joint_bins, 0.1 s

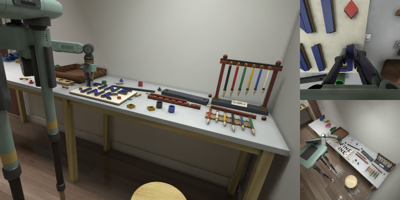R joints -47 99 87 121 81 88 121, 625 -99 837, 0 0 -100, 26 97 0, 17. Torso joints 616. Base. Camera -609 -654 1243, 93 8 -36, 12 -99 8

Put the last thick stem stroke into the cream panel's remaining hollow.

128 128 128 128 128 128 128 68 128 128 128 128
